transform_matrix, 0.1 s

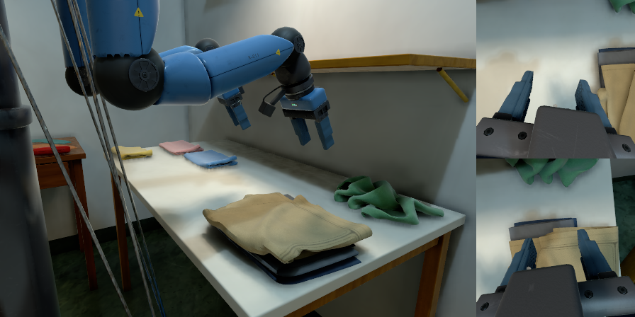R 486 -184 215, 46 -1 -89, 3 -100 3, 59. L 467 102 225, 45 -8 -89, -25 -97 -4, 60. Base. Camera -44 -676 350, 52 82 -25, 84 -54 0
right matrix: 0.889 0.034 0.457 0.486 0.043 -0.999 -0.009 -0.184 0.456 0.028 -0.889 0.215; gripper: 0.059
left matrix: 0.857 -0.251 0.450 0.467 -0.240 -0.967 -0.082 0.102 0.456 -0.038 -0.889 0.225; gripper: 0.060
base: 0.000 0.000 0.000

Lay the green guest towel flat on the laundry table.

right matrix: 0.892 -0.014 0.452 0.515 0.000 -1.000 -0.030 -0.194 0.452 0.027 -0.892 0.200; gripper: 0.058
left matrix: 0.857 -0.251 0.449 0.468 -0.240 -0.967 -0.082 0.103 0.455 -0.037 -0.890 0.224
